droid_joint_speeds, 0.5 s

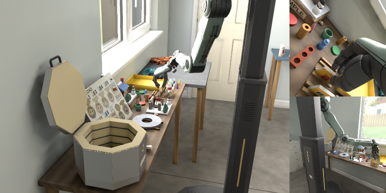R joints 64 27 62 32 -64 -77, 448 -531 79, 1 -22 -98, 100 2 0, 15, tips 19 39 149, 31 73 150, 8 73 150, -13 48 79. Torso joints 722. Base. Camera -12 1526 846, 25 -89 -38, -96 -27 1

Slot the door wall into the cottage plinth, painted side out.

[0.00, 0.02, -0.10, 0.02, 0.08, -0.05, 0.88, 0.000, 0.002, 0.000, 0.000, -0.004, 0.000, 0.000, 0.000, 0.000, 0.000, 0.000, 0.000, 0.000, 0.000, 0.000, 0.000]
